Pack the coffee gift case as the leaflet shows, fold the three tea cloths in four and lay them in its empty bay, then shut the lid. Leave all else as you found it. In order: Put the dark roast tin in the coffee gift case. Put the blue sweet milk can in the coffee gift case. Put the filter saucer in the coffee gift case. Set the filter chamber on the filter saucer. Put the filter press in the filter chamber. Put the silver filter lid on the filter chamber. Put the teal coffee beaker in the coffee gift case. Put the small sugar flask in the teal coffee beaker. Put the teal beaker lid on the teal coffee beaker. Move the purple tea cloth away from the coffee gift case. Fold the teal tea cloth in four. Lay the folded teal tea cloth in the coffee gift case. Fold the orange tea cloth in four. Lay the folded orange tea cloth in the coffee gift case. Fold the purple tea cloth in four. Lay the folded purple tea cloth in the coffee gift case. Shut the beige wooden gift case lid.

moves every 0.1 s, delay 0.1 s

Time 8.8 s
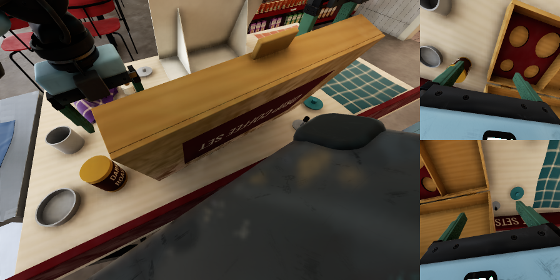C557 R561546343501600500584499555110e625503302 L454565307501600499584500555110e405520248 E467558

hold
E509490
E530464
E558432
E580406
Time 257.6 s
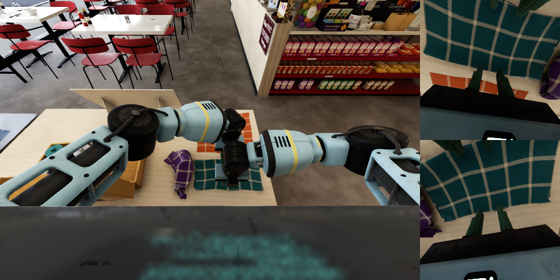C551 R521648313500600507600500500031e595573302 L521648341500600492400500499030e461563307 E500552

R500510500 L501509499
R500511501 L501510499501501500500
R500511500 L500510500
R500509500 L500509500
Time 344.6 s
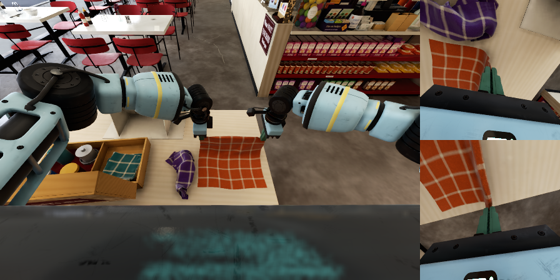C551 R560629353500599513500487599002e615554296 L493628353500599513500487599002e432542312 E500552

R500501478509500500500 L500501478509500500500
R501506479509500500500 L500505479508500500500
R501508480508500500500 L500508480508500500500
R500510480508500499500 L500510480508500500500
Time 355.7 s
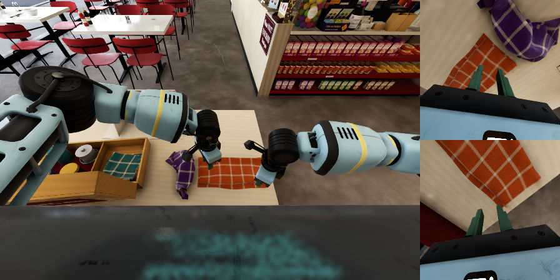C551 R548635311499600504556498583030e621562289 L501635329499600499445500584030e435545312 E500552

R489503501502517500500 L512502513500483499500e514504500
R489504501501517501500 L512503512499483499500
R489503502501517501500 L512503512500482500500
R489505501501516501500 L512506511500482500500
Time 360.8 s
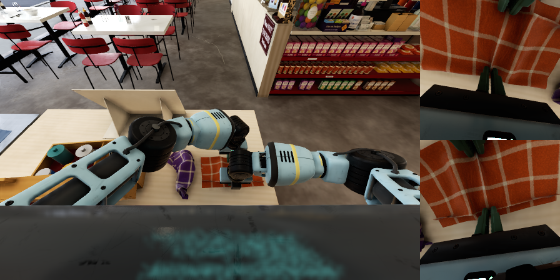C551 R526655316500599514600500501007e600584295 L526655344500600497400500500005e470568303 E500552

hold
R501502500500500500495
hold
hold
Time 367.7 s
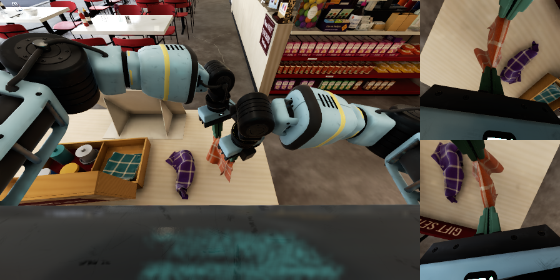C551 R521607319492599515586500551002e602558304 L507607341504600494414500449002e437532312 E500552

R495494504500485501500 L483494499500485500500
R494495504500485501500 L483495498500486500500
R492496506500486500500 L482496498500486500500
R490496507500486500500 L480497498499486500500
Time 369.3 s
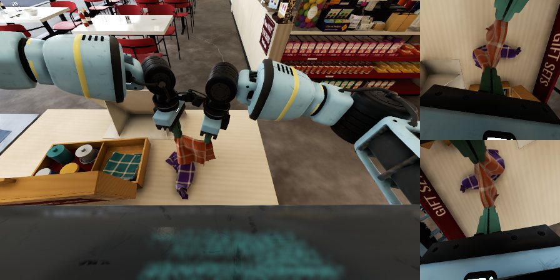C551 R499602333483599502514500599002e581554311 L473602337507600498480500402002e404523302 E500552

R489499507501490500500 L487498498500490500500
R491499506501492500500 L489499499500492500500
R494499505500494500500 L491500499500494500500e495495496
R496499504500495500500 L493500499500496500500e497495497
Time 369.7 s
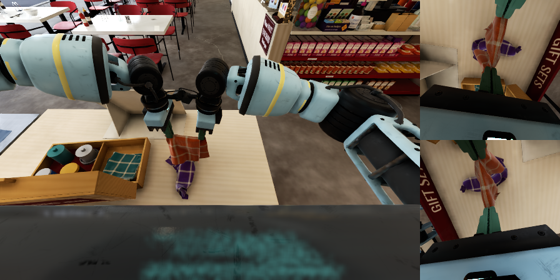C551 R494602336483599500499500600002e576553312 L467601336507600499494500400002e400522299 E500552

Le497499498
hold
R500500500 L500500500
hold
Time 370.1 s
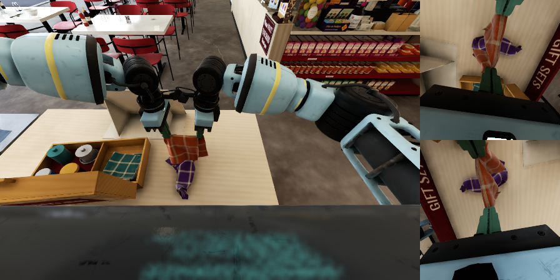C551 R494602337483599500496500600002e575553312 L466601336507600499496500400002e400521299 E500552

hold
hold
hold
hold
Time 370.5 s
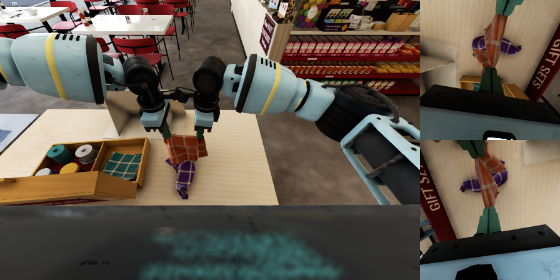C551 R494602337483599500496500600002e575553312 L466601336507600499496500400002e400521299 E500552

B500502500
B500505500
B500509500
B500513500
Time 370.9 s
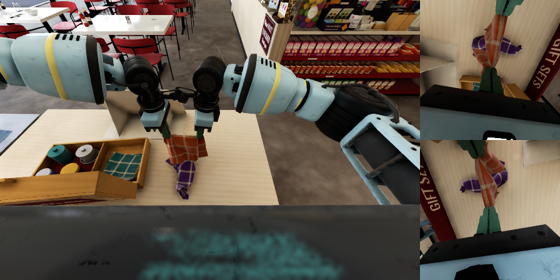C551 R493602337483599500496500600002e574553312 L466601336507600499496500400002e399521299 E500552

B500517500
B500521500
B500525500
B500528500
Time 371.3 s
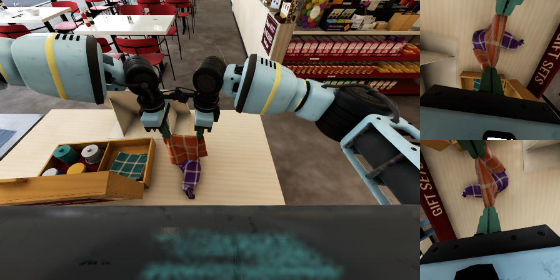C551 R494602337483599500496500600002e574553312 L466601336507600499496500400002e398521299 E500552

B500530500
B500532500
B500535500
B500536500
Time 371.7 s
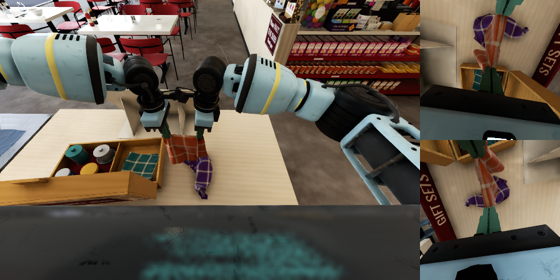C551 R494602337483599500496500600002e573553312 L466601336507600499496500400002e397521299 E500552

B500537500
B500538500
B500538500
B500537500
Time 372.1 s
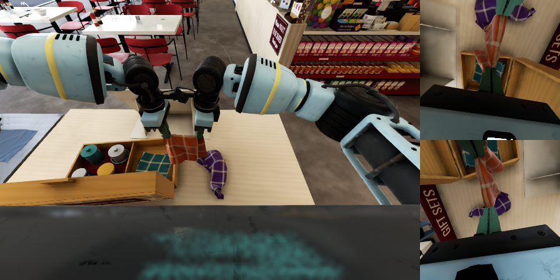C551 R494602337483599500496500600002e573553312 L466601336507600499496500400002e397521299 E500552

B500536500
B500535500
B500534500
B500532500
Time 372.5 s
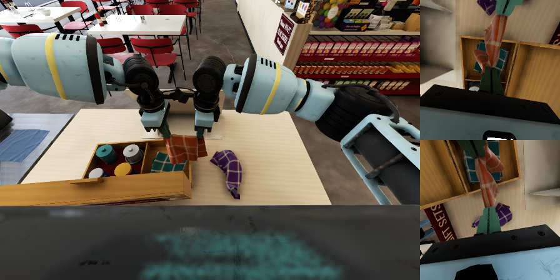C551 R494602337483599500496500600002e574553312 L466601336507600499496500400002e398521299 E500552

B500529500
B500526500
B500523500
B500519500
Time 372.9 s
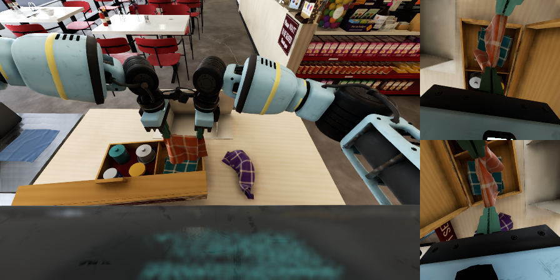C551 R494602337483599500496500600002e576553312 L466601336507600499496500400002e400521299 E500552

B500515500
B500512500
B500508500
hold
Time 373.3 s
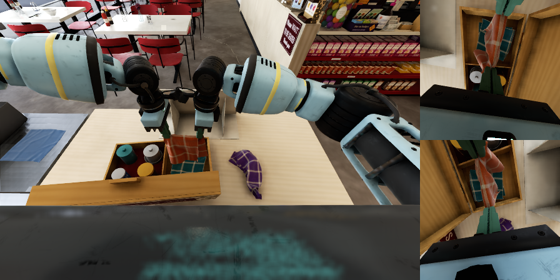C551 R494602337483599500496500600002e575553312 L466601336507600499496500400002e399521299 E500552

hold
hold
hold
hold
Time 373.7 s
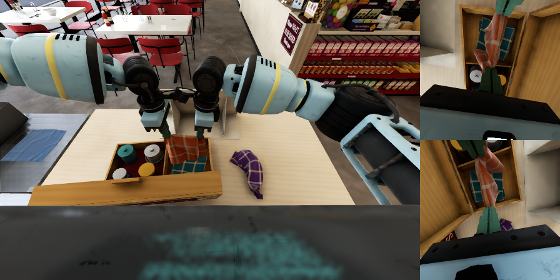C551 R494602337483599500496500600002e575553312 L466601336507600499496500400002e399521299 E500552

hold
hold
hold
hold
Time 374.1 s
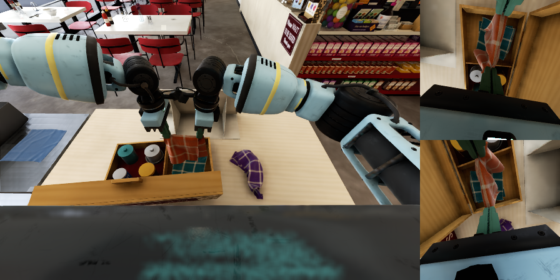C551 R494602337483599500496500600002e575553312 L466601336507600499496500400002e400521299 E500552

hold
R500500502 L499500502
R499500505501500500500 L499500505501500500500
R499501508 L500501507
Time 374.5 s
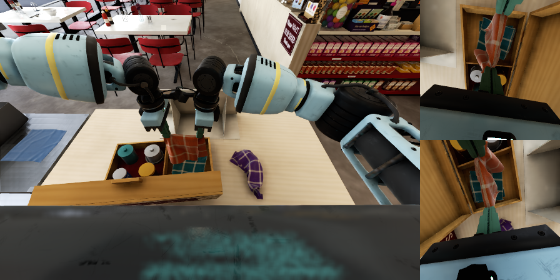C551 R493602338483599500496499600002e575553312 L466601337507600500496500400002e400522299 E500552

R499501510502499500500 L499501509502499500500
R499502512502499500500 L499501512502499500500
R498501514502499500500 L498501515503499500500
R498502518503500500500 L498502517503499500500
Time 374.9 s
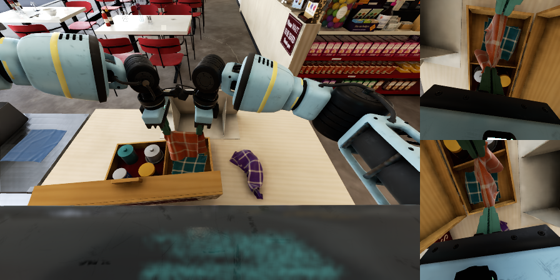C551 R493602343483599502495497600002e573553312 L465602342507600503497503400002e401522300 E500552

R498502520504500501500 L498502519504499500500
R498502521504499501500 L498502520504499500500
R497502520503499500500 L498502520504499500500
R497502520503499500500 L497502520503499500500
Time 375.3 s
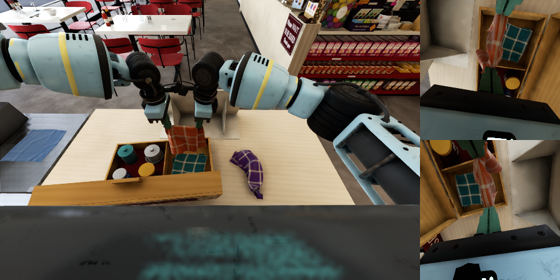C551 R492603352483598507494492599002e570553312 L464603350507599508499508400002e402524301 E500552

R498503521504499500500 L497502519503499500500
R498504519504499500500 L498503518504499500500
R498506516503499500500 L499506516504499500500
R499510512 L499510512
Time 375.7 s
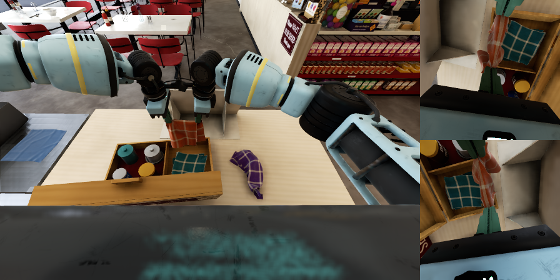C551 R491605360483598512492487599002e566553312 L463605358507599513500513401002e405526303 E500552

R499514507 L499514506
R500515499499500500500 L500515499499500500500
R500514492498500500500 L500514492497500500500
R501513487497500500500e505504499 L500512487496500500500
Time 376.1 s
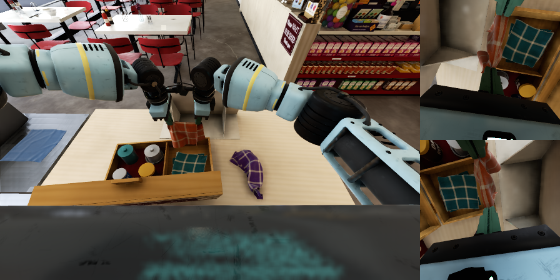C551 R491611360483598510492488599002e565557312 L463611358507599512500512401002e406529304 E500552

R501512484496500500500 L500512483496500500500
R501510482495500500500 L501511482496500500500
R500512482494500500500 L501512482495500500500
R500512483495500500500 L500512483494500500500e499502500
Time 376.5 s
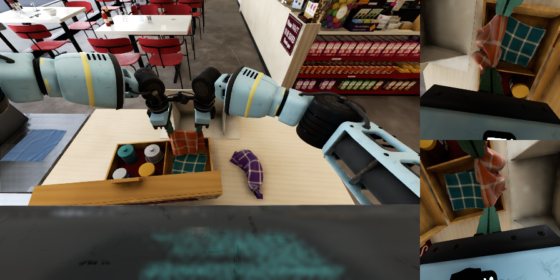C551 R491616353483598504493495600002e567559312 L464616351507600505500505400002e404532304 E500552

R501512483495500500500 L500512484495500500500
R501511485495500500500 L501511485496500500500
R500509487496500500500 L500510486496500500500
R500507489497500500500 L500508489496500500500
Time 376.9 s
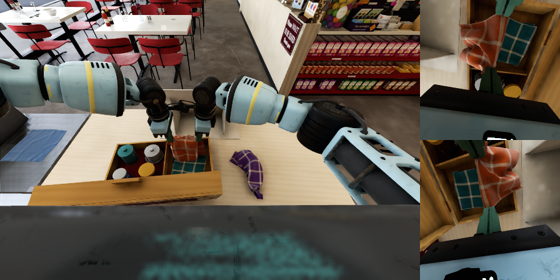C551 R491621346483598497493502600002e568563311 L464621344507600499500499400002e404533304 E500552

R501507491497500500500 L500507491497500500500
R500505493 L500505494498500500500
R500503495498500500500 L500503496
R500502498 L500501498499500500500
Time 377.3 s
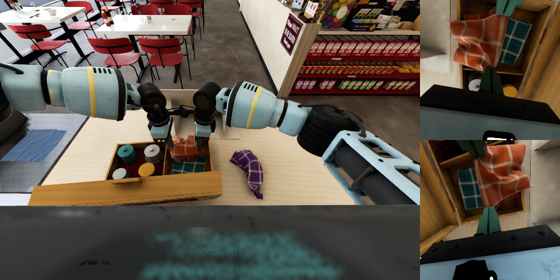C551 R491623343483598494493505600002e569565310 L464623341507600495500495400002e404534304 E500552

L500501499
hold
hold
hold
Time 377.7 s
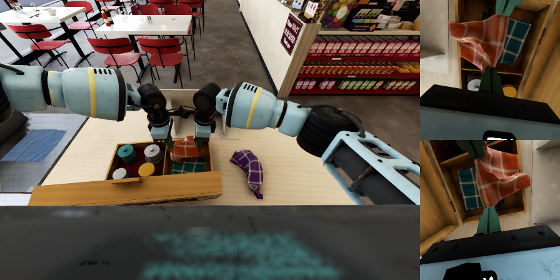C551 R491623343482598493493506600002e569565310 L464623341507600495500495400002e404534304 E500552

hold
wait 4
R500501498 L500501499
R500503497 L500504497499500500500
R501506495499500500500 L500506495
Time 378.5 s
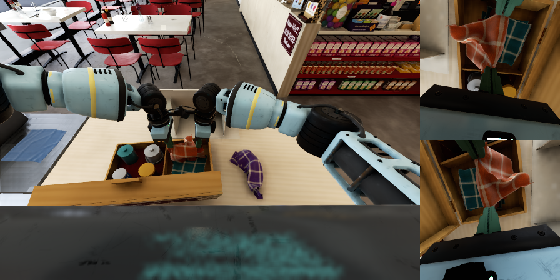C551 R491624342482598493493506600002e569565310 L464623341507600495500495400002e404535304 E500552

R501508494498500500500 L500508493498500500500
R501510492497500500500 L500510491497500500500
R501512490497500500500 L501511490497499500500
R501513489497500500500 L501512490497499500500
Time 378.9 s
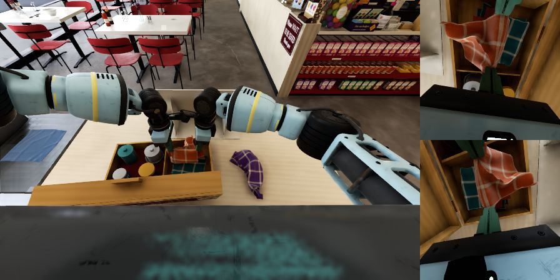C551 R492628339482598490493509599002e570568309 L464627337507599491500491400002e404537304 E500552

R501513489497500500500 L501513489497500500500
R501513489496500500500 L501514488497500500500
R500513489496500500500 L501514488497500500500
R500514488497500500500e501505498 L501514488496500500500
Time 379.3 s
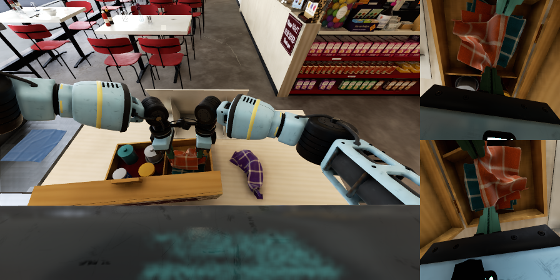C551 R492633334482597485493514599002e570572308 L464633332507599487501487401002e404540304 E500552

R501514488497500500500 L501514489496500500500
R502513489497500500500 L501513489497500500500
R501513489497500500500 L501514488497500500500
R500513489497500500500 L501513489497500499500
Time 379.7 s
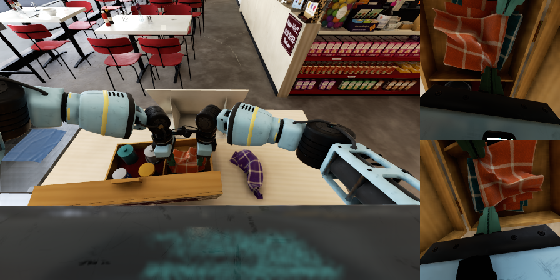C551 R492639329482597481493518598002e571575307 L465639327507598482501481402002e405544305 E500552

R500512490497500500500 L500512490497500499500
R500510491497500500500 L500510492497500500500
R501508493498500500500 L501508493
R501507495498500500500 L501506494499500500500
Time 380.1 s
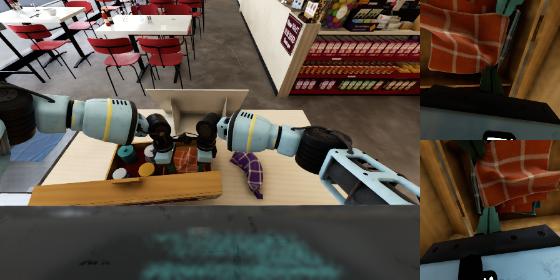C551 R493644325482596477493523597002e571578305 L465644323507597477501477403002e405548305 E500552

R500505496 L500504496499500500500
hold
L500501499
hold
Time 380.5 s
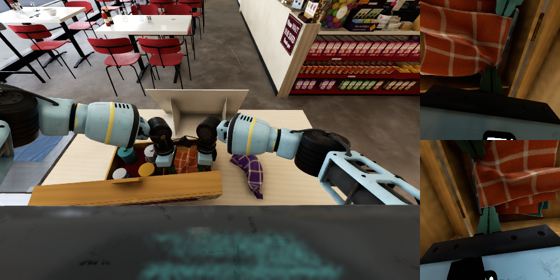C551 R493646324482595475493524597002e571579305 L465646322507597476501476403002e405548305 E500552

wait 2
R500498501 L500498502
R500496503501500500500 L500496504501500500500
R500493506502500500500 L500493506
R501491507502500500500 L500491507502500500500
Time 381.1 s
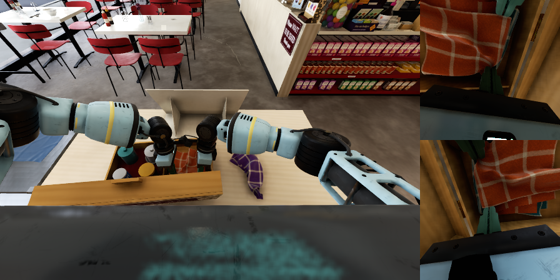C551 R493645325482596476493523597002e571578305 L465644323507597477501477403002e405547305 E500552

R500489509502499500500 L500488509503500500500
R500487511503499500500 L500486511503500500500
R500483512504500500500 L500484513504500500500
R500481514505500500500 L500482514504500500500e500485500
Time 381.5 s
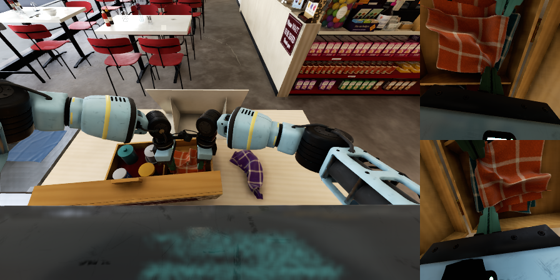C551 R493639329483596480492519598002e571574307 L465639327507598481501481402002e404544305 E500552

R500480516505500500500 L500480515505500500500
R500479516505500500500 L500478517505500500500
R500478517505500500500 L500477517505500500500
R501477516505500499500 L500477517505500501500
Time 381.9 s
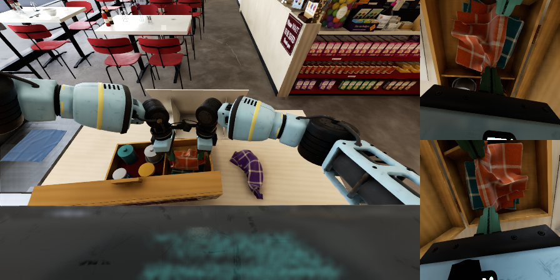C551 R493630336482598488493511599002e571569309 L465630334507599488501488401002e404537304 E500552

R503476513505500499500e502483505 L502477514505501501500
R504476510504501500500e506483504 L505476512504502500500
R507476507503502500500 L507475508503503500500
R510475505502502500500 L509475506502503500500
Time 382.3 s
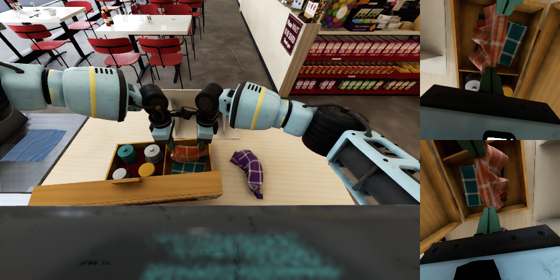C551 R494620341483598494494505600002e573562311 L466619340507600495498495400002e405531304 E500552

R511474503502502500500 L511475505502503500500
R511474502502502500500 L511474505502504500500
R512476502501503500500 L511475504502504500500
R513478502501502500500 L513477504502503499500
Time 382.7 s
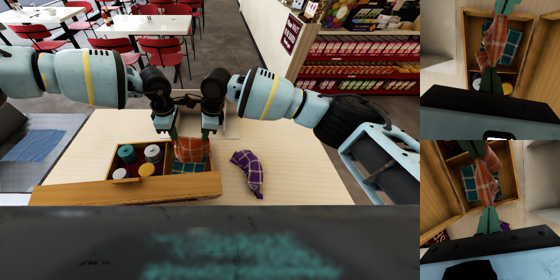C551 R499608343483598498497501600002e579557311 L471608342506600498493498400002e407526304 E500552

R516483502501501500500 L517483504501502500500
R520488503 L521489504
R523495504500501500500 L523495504500501500500
R523498504e519496496 L523498503
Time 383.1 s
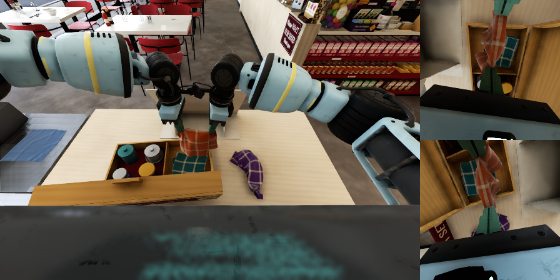C551 R508602344483598500500500600002e586554310 L480601344507600499490500401002e414524306 E500552

R520500503 L521499503
R518499503 L518499503
R515500502 L515500502
R513500502 L512501502
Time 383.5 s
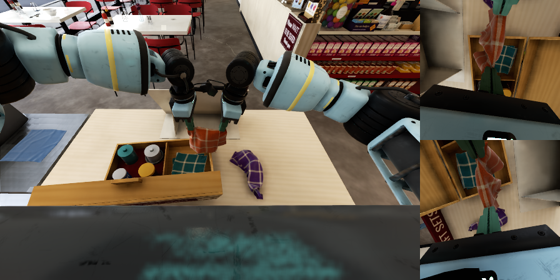C551 R515601345483598500500500600002e593554308 L487601345507600499490499401002e421525308 E500552

R509500501 L509501501
R506500501 L506500501
R503500501
L501500500
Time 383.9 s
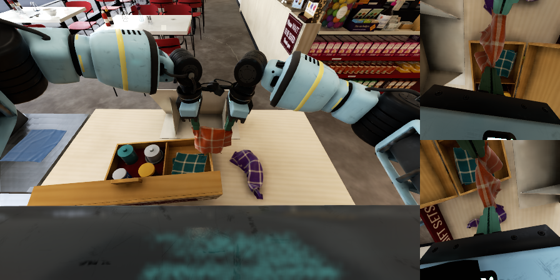C551 R519602346483598500500500600002e595554307 L491601346507600499490500401002e423525309 E500552

R500500500
hold
hold
hold
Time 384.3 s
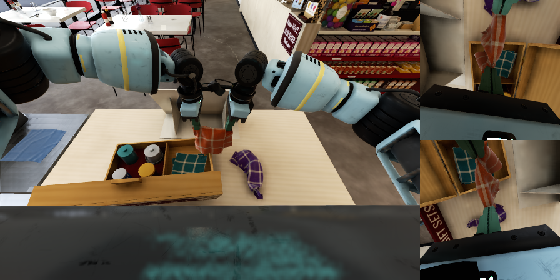C551 R519601346483599500500500600002e595554307 L491601346507600499490500401002e423525309 E500552

hold
hold
hold
hold
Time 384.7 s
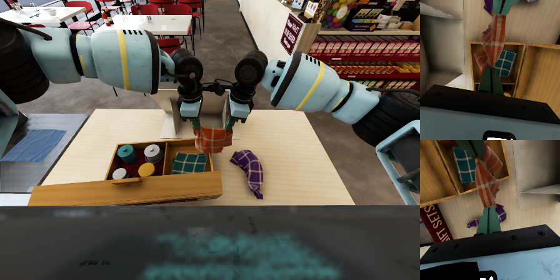C551 R519602346483599500500500600002e595554307 L491601346507600499490500401002e423525309 E500552

B500497500
B500493500
B500488500
B500484500
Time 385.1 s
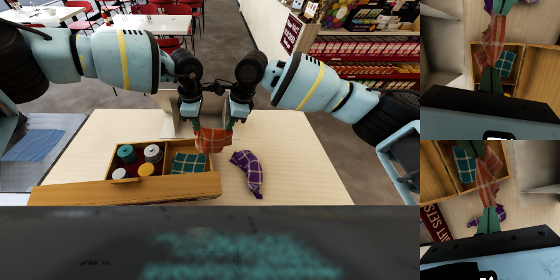C551 R519601346483599500500500600002e596554307 L491601346507600499490500401002e425525309 E500552

B500480500
B500476500
B499473500
B499471500
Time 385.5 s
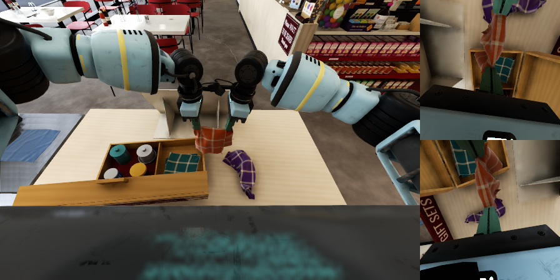C551 R519602346483599500500500600002e595554307 L491601346507600499490500401002e424525309 E500552

B500468500
B500466501
B500464501
B500463500
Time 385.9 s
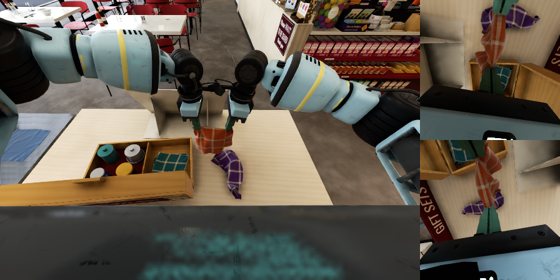C551 R519602346483599500500500600002e597554307 L491601346507600499490500401002e426525309 E500552

B499463500
B499463500
B500463500
B500464500
